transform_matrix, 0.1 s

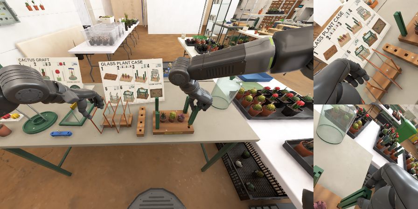R 446 -190 184, 0 -2 -100, 1 -100 2, 4, tips 16 34 123, 16 61 125, 7 45 63, -10 43 56, -22 42 51. L 419 263 201, 0 0 -100, -94 33 0, 48, tips 15 -15 124, 21 -78 126, 4 -78 126, -12 -78 122, -28 -81 109. Base. Head -1 40. Camera 110 0 537, 72 -1 -69, -1 -100 0
right matrix: 1.000 0.013 0.003 0.446 0.013 -1.000 -0.020 -0.190 0.003 0.020 -1.000 0.184; gripper: 0.004; thumb: 0.016 0.034 0.123; index: 0.016 0.061 0.125; middle: 0.007 0.045 0.063; ring: -0.010 0.043 0.056; little: -0.022 0.042 0.051
left matrix: -0.333 -0.943 -0.001 0.419 -0.943 0.333 0.002 0.263 -0.002 0.001 -1.000 0.201; gripper: 0.048; thumb: 0.015 -0.015 0.124; index: 0.021 -0.078 0.126; middle: 0.004 -0.078 0.126; ring: -0.012 -0.078 0.122; little: -0.028 -0.081 0.109
base: 0.000 0.000 0.000
head: -0.012 0.700

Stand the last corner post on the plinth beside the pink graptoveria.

right matrix: 1.000 0.016 0.003 0.446 0.016 -1.000 -0.020 -0.189 0.003 0.020 -1.000 0.181; gripper: 0.000; thumb: 0.022 0.073 0.101; index: 0.025 0.019 0.099
left matrix: -0.333 -0.943 -0.001 0.419 -0.943 0.333 0.002 0.263 -0.001 0.002 -1.000 0.202; index: 0.021 -0.077 0.126
head: -0.013 0.700
